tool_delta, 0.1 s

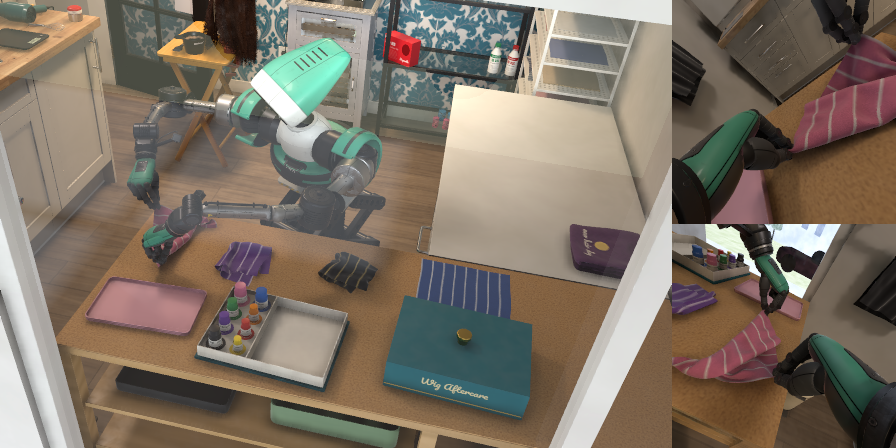R -459 1129 1591, 24 96 -17, -19 -13 -97, 0, tips 16 42 125, 24 49 125, 8 47 126, -10 43 56, -22 42 51. L -397 1157 1382, 0 100 2, 98 0 -18, 0, tips 14 -43 125, 23 -50 126, 4 -45 124, -10 -43 56, -22 -41 51. Base. Camera 1993, 4 59 81, 100 -7 0

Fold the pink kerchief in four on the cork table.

R504503485498498502500t500521491i497490496m497490494r500500500l500500500 L500501479504502496500t503477490i497512495m501507496r500500500l500500500 B500500500
